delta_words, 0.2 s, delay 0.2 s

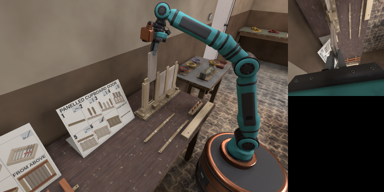R 63 321 904, -19 95 -24, 76 -1 -65, 11. Base. Camera 774, 2 58 82, 100 -3 0

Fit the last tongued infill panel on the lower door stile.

R right 4 down 18 away 4 tipnear 1 tipleft 1 close 11
